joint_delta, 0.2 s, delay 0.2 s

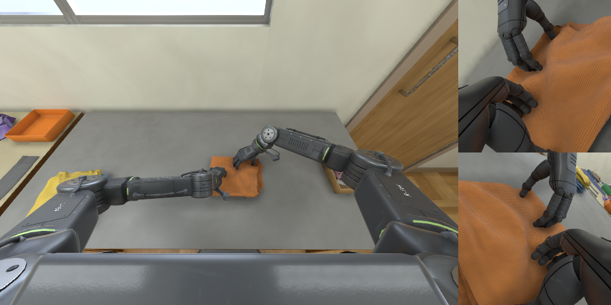R joints 59 32 -84 78 103 -57 -71, 481 -71 801, 0 1 -100, -22 98 1, 61, tips 12 3 104, 18 76 105, 4 76 105, -11 76 102, -23 77 91. L joints 46 36 -89 118 11 -70 70, 399 37 800, 0 0 -100, -93 37 0, 60, tips 13 -3 104, 17 -76 105, 3 -75 105, -11 -75 102, -23 -76 91. Torso joints 747. Base. Head 0 54. Camera 124 0 1407, 58 0 -81, 0 -100 0

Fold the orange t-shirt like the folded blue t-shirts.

R493532491552451566622499t501500501i500499500m500499500r500500500l499500499 L541531489470570612398501t500499500i501499500m500498500r500501500l500499500 B500500500
